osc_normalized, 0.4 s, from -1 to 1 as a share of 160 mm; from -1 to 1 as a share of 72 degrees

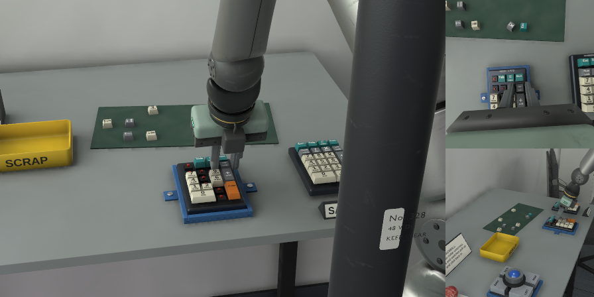R 530 144 42, 36 1 -93, 2 -100 0, 22. Camera -424 318 647, 84 -15 -51, -18 -98 0

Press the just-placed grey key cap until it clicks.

[-0.001, 0.000, 0.054, 0.000, 0.000, 0.000, 0.59]
